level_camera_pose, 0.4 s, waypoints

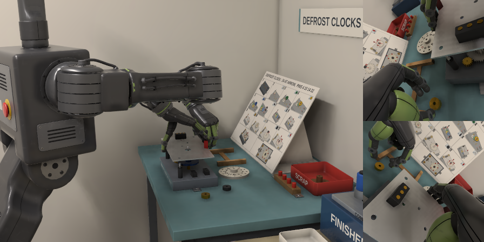R -1 426 1377, 7 100 -7, 96 -5 27, 96, tips 16 -22 118, 21 115 118, 5 112 122, -12 111 120, -28 113 96. L 65 467 1537, 1 100 0, -69 1 73, 30, tips 15 -24 124, 23 -69 126, 6 -69 125, -10 -40 66, -22 -39 59. Base. Camera 514, -1 24 97, 100 3 0
R500606594507600493596495527096t500500500i500500500m500500500r500500500l500500500 L516617634501600500431501573030t500500500i500500500m500500500r500500500l500500500 B500500500

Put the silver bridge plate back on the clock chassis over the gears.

R500609594507600493596495527096t497513504i501493503m501492502r501494502l500499500
